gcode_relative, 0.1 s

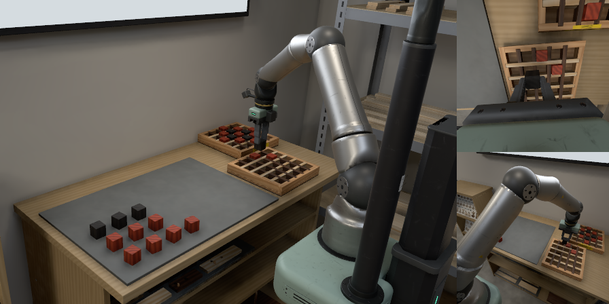R 554 -278 929, 0 0 -100, 3 -100 0, 30. Camera -338 930 1530, 60 -69 -40, -74 -67 6

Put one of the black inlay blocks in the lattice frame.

G91 G1 X-2.7 Y-8.2 Z-8.7 A0.0 B0.0 C0.0 S0.4
